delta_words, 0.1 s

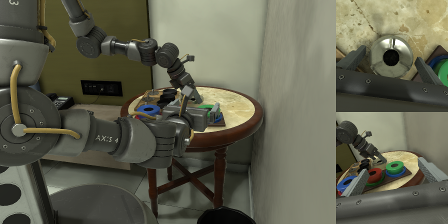R 72 262 679, 38 0 92, 92 0 -38, 110. L 87 343 990, 46 87 20, 40 0 -92, 110. Base. Camera 532, -1 38 92, 100 4 0

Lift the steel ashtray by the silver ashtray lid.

R right 0 L right 0 close 40 B500500500
